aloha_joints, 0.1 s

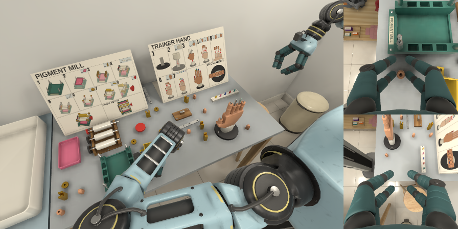R joints 90 80 -73 115 -59 86 -140, 403 -241 237, 1 50 -87, 100 -2 0, 26, tips 18 -21 131, 19 21 131, -19 21 131, -19 -21 131. L joints 104 85 -129 134 -127 95 52, 321 415 33, 1 51 -86, 100 -3 0, 17, tips 19 16 132, 19 -17 131, -19 -17 131, -19 17 131. Torso joints 668. Base. Camera 60 401 676, 57 -23 -79, -41 -91 -3
[1.812, 1.490, -2.257, 2.341, -2.216, 1.663, 0.908, 0.15, 0.019, 0.016, 0.132, 0.019, -0.017, 0.131, -0.019, -0.017, 0.131, -0.019, 0.017, 0.131, 1.579, 1.388, -1.282, 2.000, -1.034, 1.509, -2.449, 0.24, 0.018, -0.021, 0.131, 0.019, 0.021, 0.131, -0.019, 0.021, 0.131, -0.019, -0.021, 0.131, 0.668, 0.000, 0.000, 0.000]

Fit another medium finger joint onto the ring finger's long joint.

[1.813, 1.490, -2.258, 2.342, -2.216, 1.664, 0.908, 0.06, 0.019, 0.010, 0.132, 0.019, -0.011, 0.131, -0.019, -0.012, 0.131, -0.019, 0.013, 0.131, 1.579, 1.388, -1.282, 2.000, -1.034, 1.509, -2.449, 0.24, 0.018, -0.021, 0.131, 0.019, 0.021, 0.131, -0.019, 0.021, 0.131, -0.019, -0.021, 0.131, 0.668, 0.000, 0.000, 0.000]
